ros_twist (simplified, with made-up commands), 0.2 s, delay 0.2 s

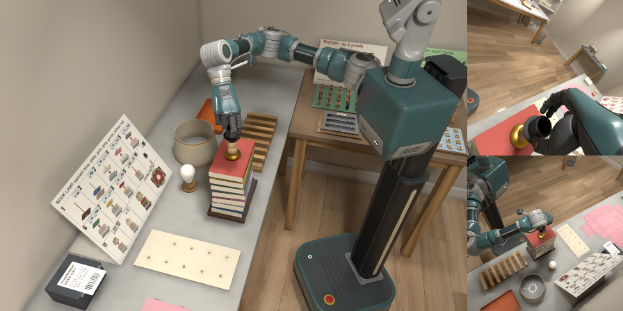R 495 -118 341, -1 0 -100, -2 100 0, 42, tips 15 18 124, 24 75 125, 7 75 125, -10 40 66, -21 39 60. Base. Camera 690 729 1054, -16 -70 -69, -97 24 -1

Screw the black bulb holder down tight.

twist: {linear: {x: 0.003, y: -0.001, z: 0.001}, angular: {x: 0.05, y: 0.00, z: 1.82}}
gripper: {position: 0.042}
thumb: {thumb_x: 0.000, thumb_y: 0.000, thumb_z: 0.000}
index: {index_x: 0.000, index_y: 0.000, index_z: 0.000}
middle: {middle_x: 0.000, middle_y: 0.000, middle_z: 0.000}
ring: {ring_x: 0.000, ring_y: 0.000, ring_z: 0.000}
little: {little_x: 0.000, little_y: 0.000, little_z: 0.000}
cmd_vel: {linear: {x: 0.000, y: 0.000}, angular: {z: 0.00}}
